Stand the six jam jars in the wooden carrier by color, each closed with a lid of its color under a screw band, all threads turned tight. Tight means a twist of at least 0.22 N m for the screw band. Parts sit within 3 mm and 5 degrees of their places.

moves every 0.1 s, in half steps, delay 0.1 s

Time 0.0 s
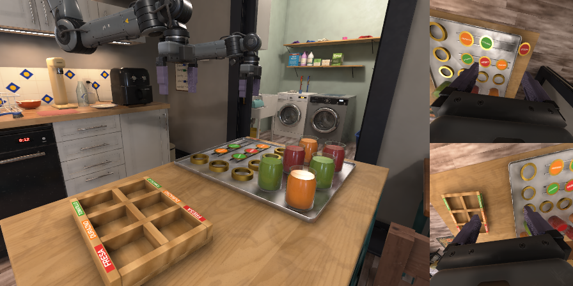C518 R472509417500600500568500573094e388469448 L538519502500600500568500573094e458472543

hold
B503499498
B511495492
B523489485
B533484478
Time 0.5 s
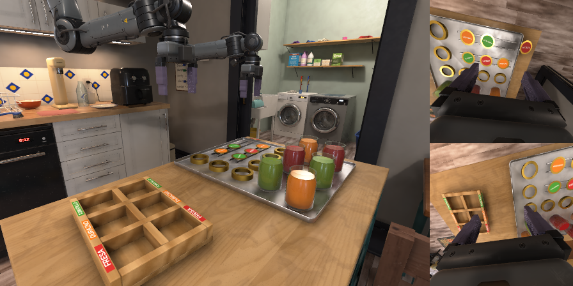C518 R472510410500600500570500571094e389469443 L540519494500600500570500571094e461472537

B542480472
B549477468
B553474465
B556473462
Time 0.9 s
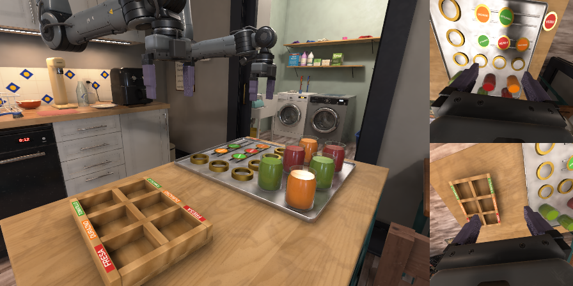C518 R471509381500600500577500564094e391469422 L546519458500600500577500564094e472472509

B556473462
B554474464
B550476467
B543479471
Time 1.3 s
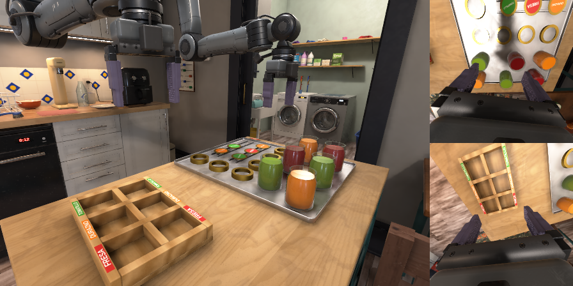C518 R465509348500600500583500555094e390469399 L549519416500600500583500555094e481472475

B535483476
B526488482
B515493490
hold
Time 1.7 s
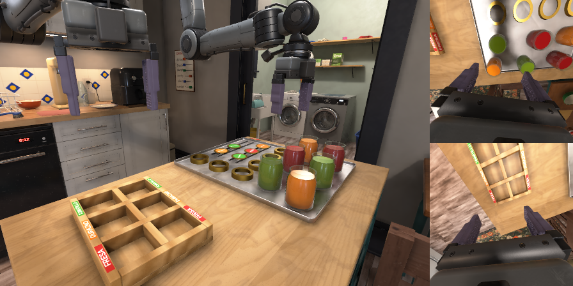C518 R461509332500600500586500550094e389469387 L548519394500600500586500550094e484472458

hold
hold
hold
hold
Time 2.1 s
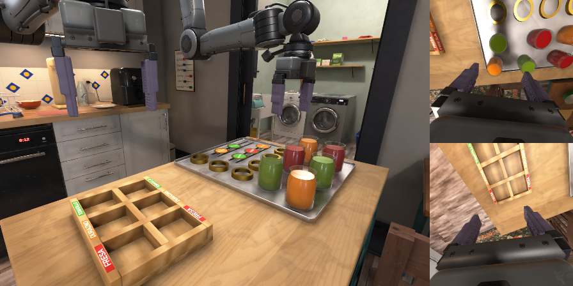C518 R461509333500600500586500550094e389469387 L548519396500600500586500550094e483472458

hold
hold
R500506500e500506500 L500506500e500506500
R500522500e500522500 L500522500e500522500
R500538500e500536500 L500538500e500536500
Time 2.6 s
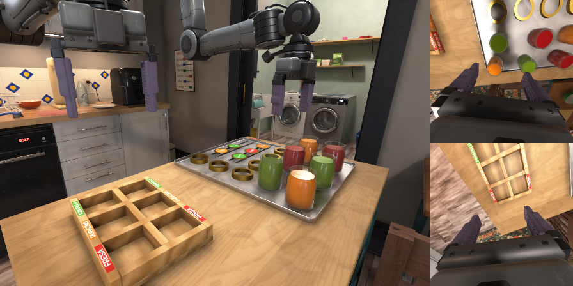C518 R461512333500600500586500550094e389471387 L548521395500600500586500550094e483474458

R500544500e500542500 L500544502e500542500
R500540500e500542500 L500542500e500542500
R500532500e500538500 L500532500e500538500
R500516500e500522500 L500516500e500522500
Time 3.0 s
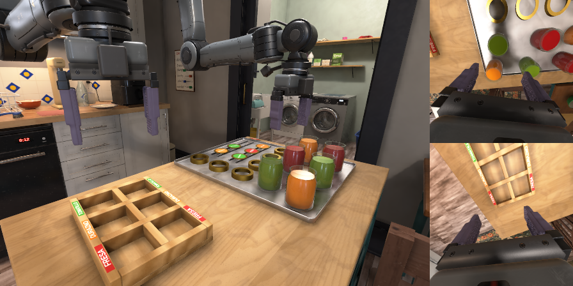C518 R461521333500600500586500550094e389480387 L548531396500600500586500550094e483483458

hold
hold
hold
hold
R504504507498478493500 L498504516500526500482
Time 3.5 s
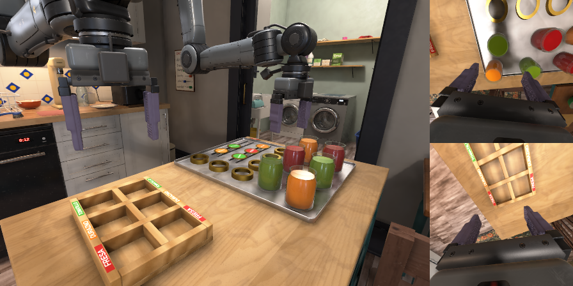C518 R461521333500600500586500550094e389481387 L548531396500600500586500550094e483484458

R508508517494454484500 L496510534500556500500
R511514530489434477500 L495520554500578500500
R516514533484422473500 L494528566500594500500
R518514535480418474500 L494532573500600500500
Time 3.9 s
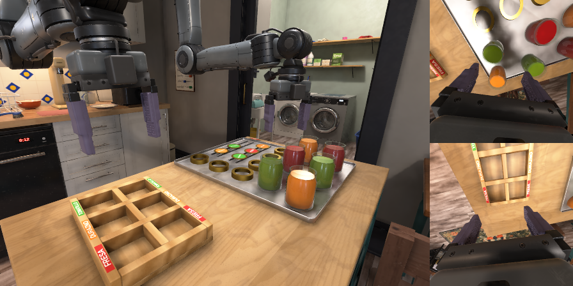C518 R463523337514599497560494580094e386483398 L547534404500600500600500505087e475484461

R517514537473418475500 L494534573500600500500
R517514537469420476500 L494536573500600500500
R515514537465422477500 L492536574500602500500
R518512535460424478500 L492536574500602498500
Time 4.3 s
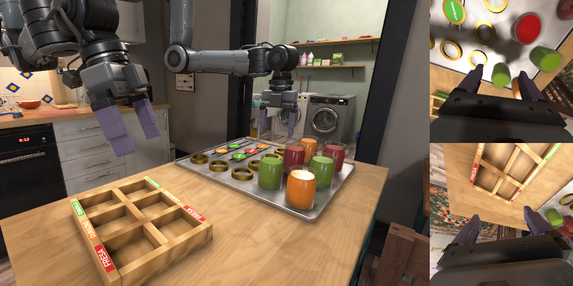C518 R467526346537593492501508600094e377484407 L546542421500600500574500433076e467484464

R518512535456426477500 L494536573500602498500
R517512537452428478500 L494536573500602500500
R515512537448430479500e399486433 L492536572500602500500
R515512537443434479500e417482444 L492536572500602500500
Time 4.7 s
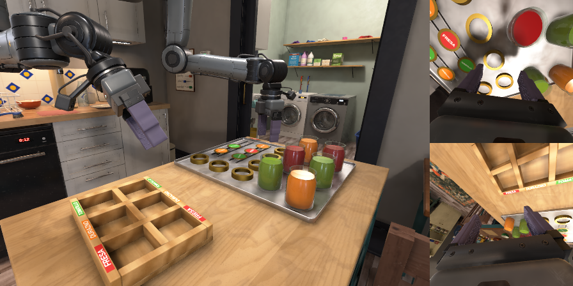C518 R471529354557581488452545576094e355483395 L544550437500600500505500400076e466483471

R515512539439438480500e436482453 L495536575502600500500
R515512537435440481500e452482463 L496536573500600500500e537482600
R514510534430444482500 L494536573500600500500e543468616
R514510534426450483500 L495536571500600500500e566444638
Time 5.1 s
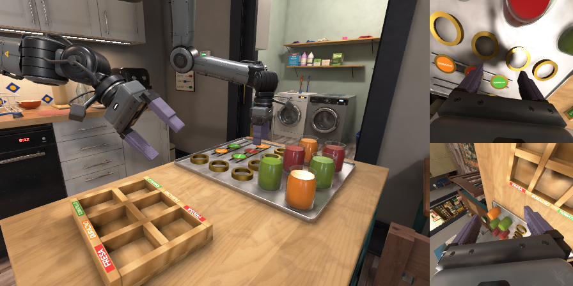C518 R474531363575565485438576517094e345479386 L542558454500600500432500426076e473479492

R515510537426454483500 L495536571500600500500e599416649
R515510539421456484500 L495534569500602500500e621394632
R513508536420460484500 L494530558498598501500e629392592
R513508536417466485500 L495524546498580501500e611410551
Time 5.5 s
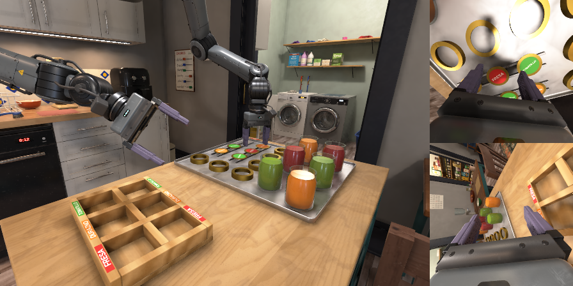C518 R477534371588544482453573451094e344478384 L541566469501600501400501496076e498458520

R513508536415472487500 L496516532500556500500e592430521
R512506536415476487500 L498508516500528500500e556458506
R511506532417480487500
R506504524431486489500 L498500500
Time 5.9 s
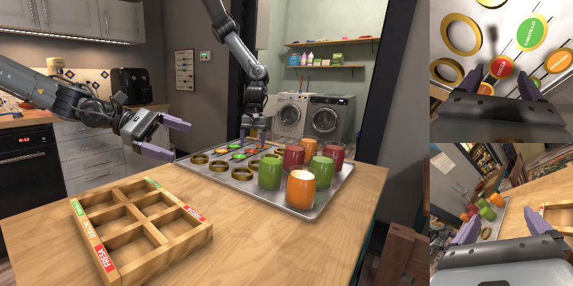C518 R480535379596521480475529408094e350480384 L540569475500600500405500531076e511448523

R504502517451492492500
R504500509474498496500
hold
hold
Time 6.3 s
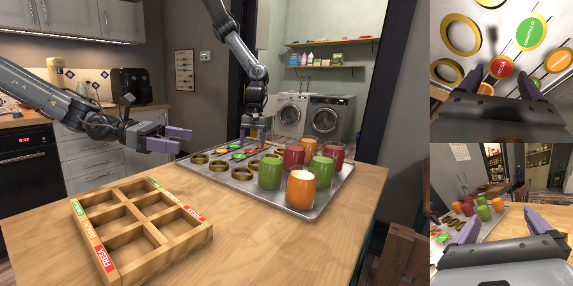C518 R481536382598510480480500402094e354481385 L540569475500600500405500531076e511448523

hold
L500516500e511504490
L502530500e519508482
L502528499e515508483
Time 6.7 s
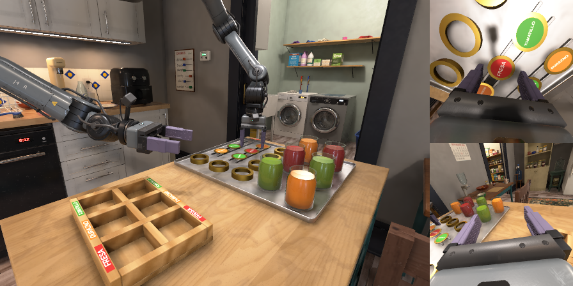C518 R481536382598510480480500402094e354481385 L540572475500600500405500531076e513449521

L500518498500502500479e509506488
L500510500
hold
hold
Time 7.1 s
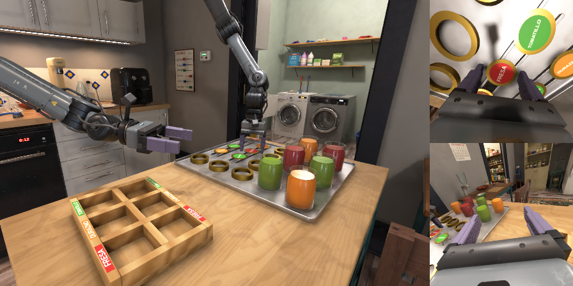C518 R481536382598510480480500402094e354481385 L540575475500600500405500532076e514450519

hold
hold
L500496500
L501478496e517478506
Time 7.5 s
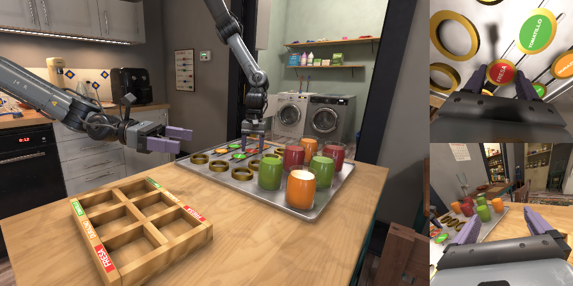C518 R481536382598510480480500402094e354481385 L540575475500600500405500531063e514449520

L504458491500496500500e537458509
L519444472500478502500e548456500
L531438450500458502500e535476490
L540440432500438500500
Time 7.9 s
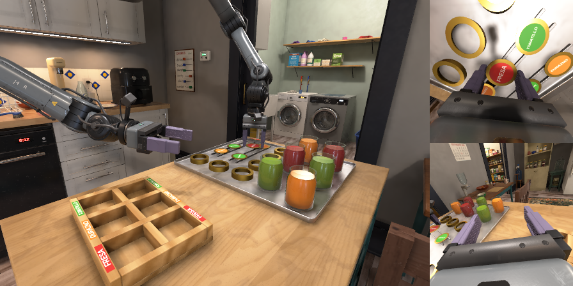C518 R481536382598510480480500402094e354481385 L543565471500600500402500520063e522442520

L544446424500424500500
L546452423500418500500
R500500500 L551454422500418500500
L549458420502416500500e508552436
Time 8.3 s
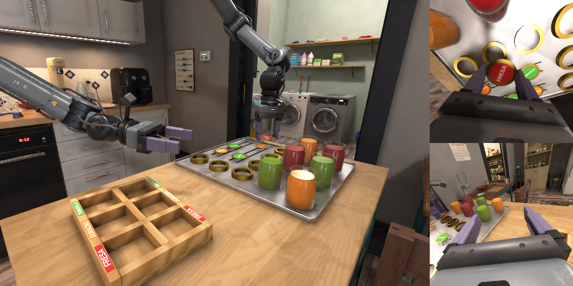C518 R481536382598510480480500402094e354481385 L553553454500600499407500463063e523450512

L549462420502416500500e514548427
L547470421500418500500e535520428
L542478430500422500500e551492437
L534490449500436500500e539490450
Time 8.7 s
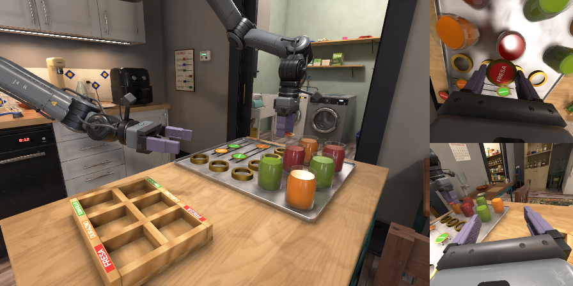C518 R481536382598510480480500402094e354481385 L564545436500600500447500415063e531455496

L523502467500452500500e516504463
L508506484500474500500
hold
hold
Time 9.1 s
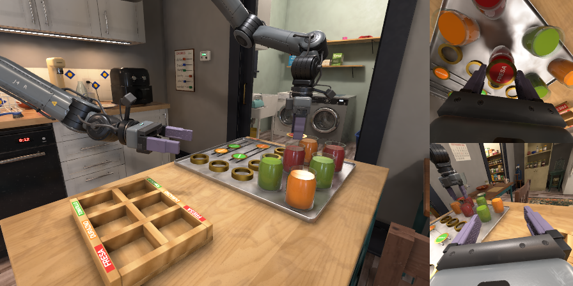C518 R481536382598510480480500402094e354481386 L568545430500600500475500403063e533455491

hold
hold
hold
L500512500
L498524500
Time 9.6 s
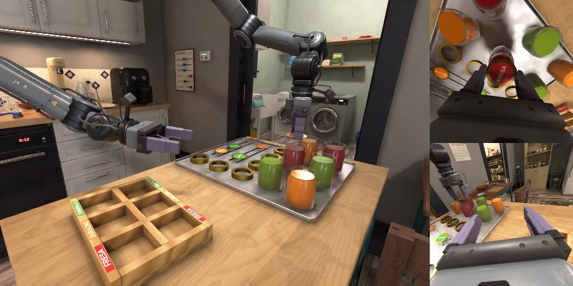C518 R481536382598510480480500402094e354481385 L568546430500600500475500403063e532456491

L499530498
L500532500
L500522500
L500510500500500500513
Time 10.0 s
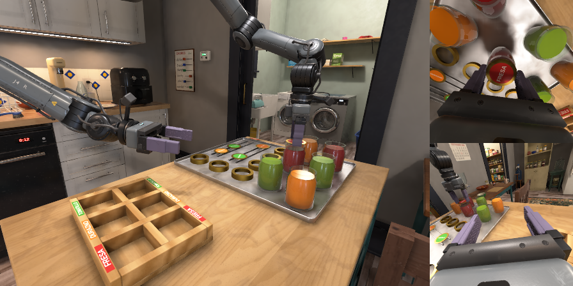C518 R481536382598510480480500402094e354481385 L568552430500600500475500403063e531457489

hold
hold
hold
hold
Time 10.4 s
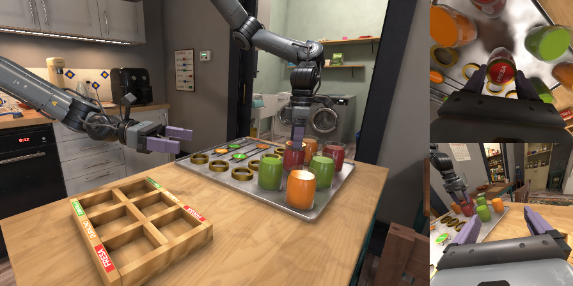C518 R481536382598510480480500402094e354481385 L568553430500600500475500403065e531457489

L498502500
L498498500
L493484502
L484472506500496500510
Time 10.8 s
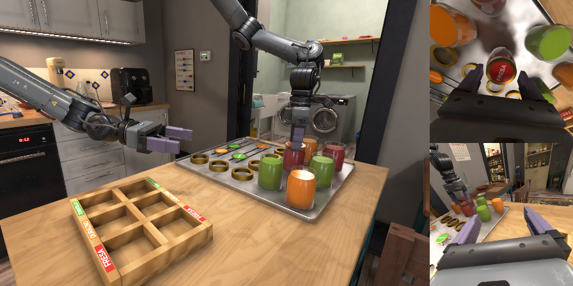C518 R481536382598510480480500402094e354481385 L568552430500600500475500403076e531457490

L457476514500474500500
L433486520500448500500e472504545
L420502523500424500500e464508546
L420518521500408500500e447522538
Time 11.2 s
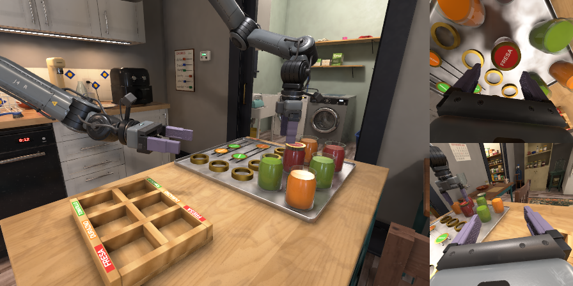C518 R481536382598510480480500402094e354481385 L557548433500600500503500400086e526458499

L429540519500400502500e430538526
L440558516500398502500e420544513
L460566511500400500500e421544501
L476566506500404500500
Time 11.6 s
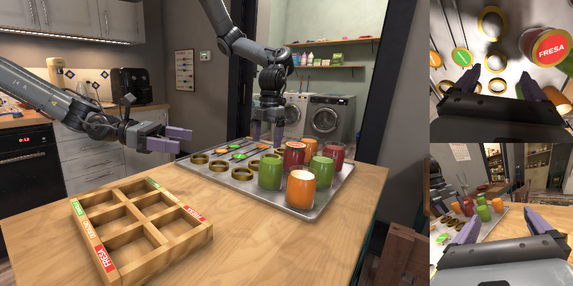C518 R481536382598510480480500402094e354481385 L542558437499600500571500430086e509467502

L489554503500422500500
L495538503502444500500
L500520500500472498500
L502506499500492498500
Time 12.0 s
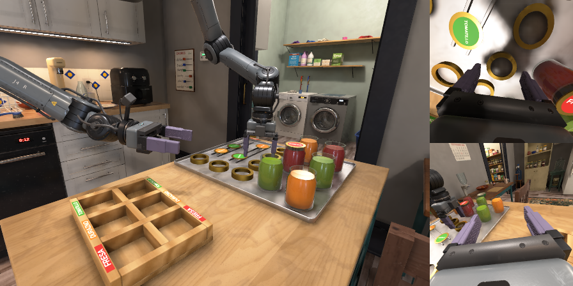C518 R481536382598510480480500402094e354481385 L539569438499600500597501476086e501472499

L500500500500500500500
hold
L500502500
L502518500
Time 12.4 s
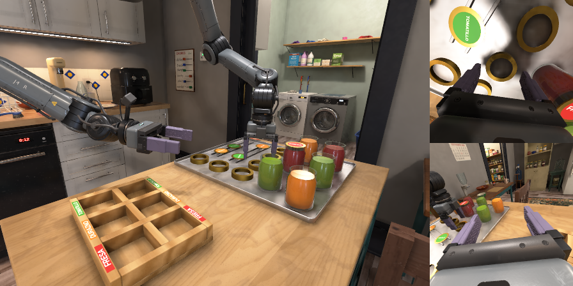C518 R481536382598510480480500402094e354481385 L540569438500600500597500477086e501472499

L502534500
L500534500
L500526500500500500474
hold
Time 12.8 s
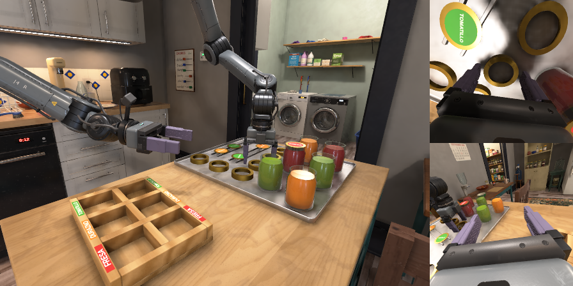C518 R481536382598510480480500402094e354481385 L540575438500600500597500477086e502472497

L500502500
hold
hold
hold
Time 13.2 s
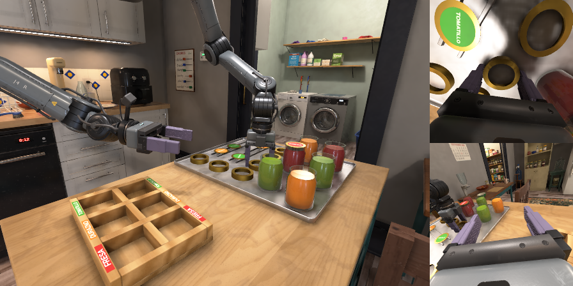C518 R481536382598510480480500402094e354481385 L540576438500600500597500477072e502472497

L500496500
L500478500
L500456500500496500500
L504430499500474500500
L507418498500452500500
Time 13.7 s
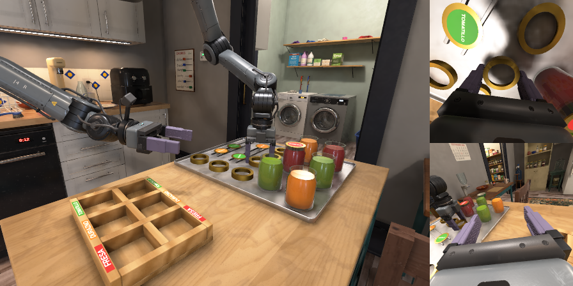C518 R481536382598510480480500402094e354481385 L540569438500600500598500481072e499472499

L509436498502452500500e461522476
L511462499501464502500e474520471
L511474497500470500500e486516472
L513474497500470500500e488514472
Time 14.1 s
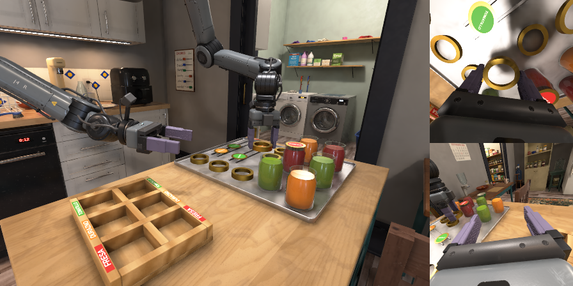C518 R481536382598510480480500402094e354481385 L542556437500600500599500513072e493476494

L511474497500470500500
L512474493500472500500e506506477
L514474493500470500500e561476520
L533470492500452500500e610452538
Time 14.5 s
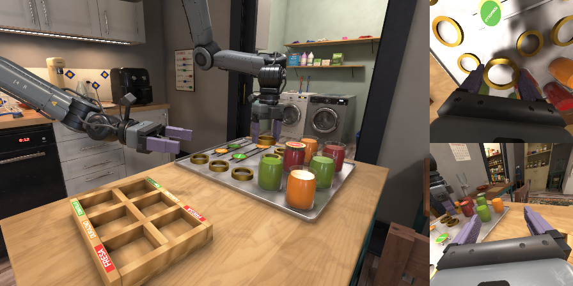C518 R480536382598510480480500402094e354481385 L545551436500600499593500536072e497476493

L559466488501428502500e623442519
L571474479499412504500e614444496
L576494476500402502500e595450483
L569510480500406500500e572460475
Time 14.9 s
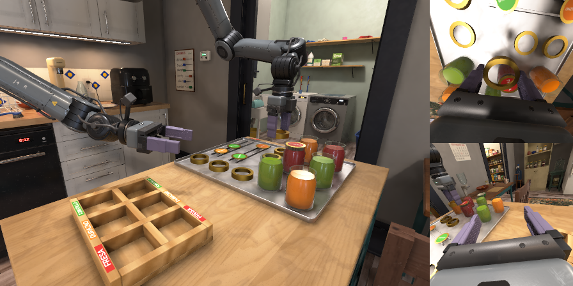C518 R481536382598510480480500402094e354481385 L558545433500600500559500581072e522464493

L553516485500426500500e547472477
L533514492500452500500e527484484
L515506498500478500500
hold
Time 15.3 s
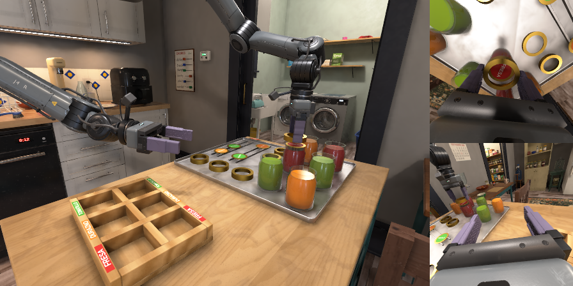C518 R481536382598510480480500402094e354481385 L568548430499600500514500599072e529460489

hold
hold
L500508498
L500516498500500498500
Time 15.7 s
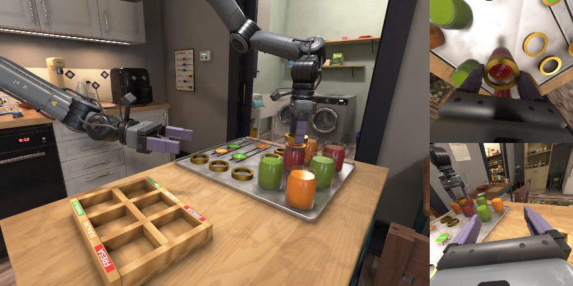C518 R481536382598510480480500402094e354481385 L568548430499600500513500599072e529460489

L500522498
L500526500
L500520500
L500512500
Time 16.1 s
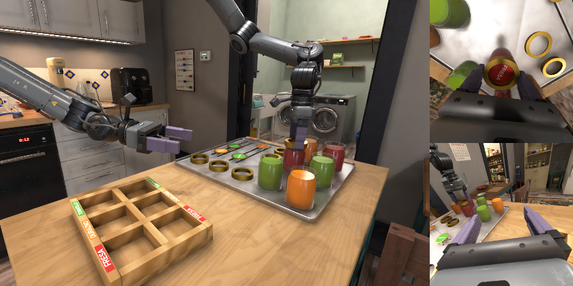C518 R481536382598510480480500402094e354481385 L568553430500600500513500599072e528461488

hold
L498506501500500500500
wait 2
L498506501500526500500
L498506501500556500500
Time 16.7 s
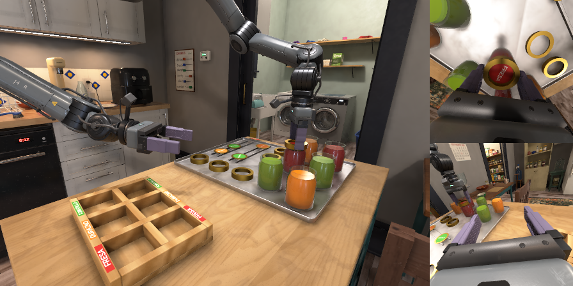C518 R481536382598510480480500402094e354481385 L569553430500600500516500599072e528460488

L498506501500580500500
L498506501500596500500
L498506501500602500500
L498506501500604500500
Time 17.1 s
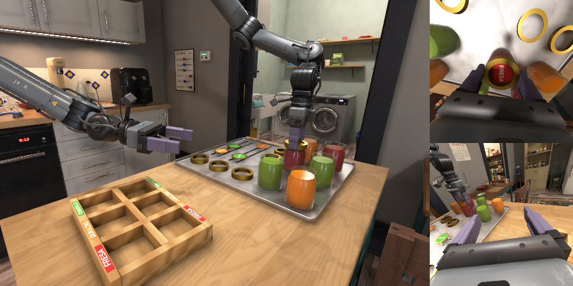C518 R481536382598510480480500402094e354481385 L569553430500600499572500569072e534455489

L498506501500604500500
L498506501500604500500
L498506501500604498500
L498506501500606498500
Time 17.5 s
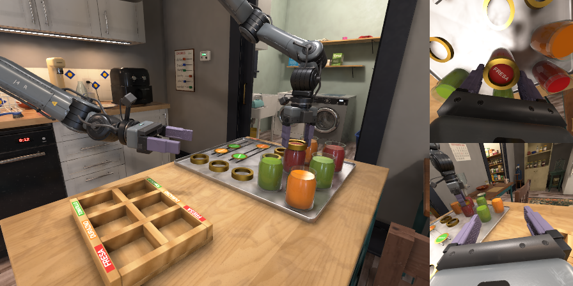C518 R481536382598510480480500402094e354481385 L568554430500600500600500498072e539449488

L498506501500606500500
L498506501500604498500
L498506501500604498500
L498506501500604500500
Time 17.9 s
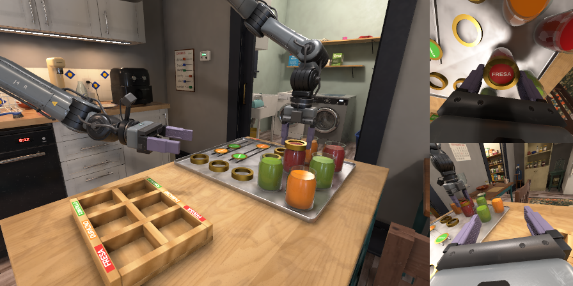C518 R481536382598510480480500402094e354481385 L568554430500600500568500427072e543445487

L498506501498604500500
L498506501498604500500
L498506500500604500500
L498506500500604500500
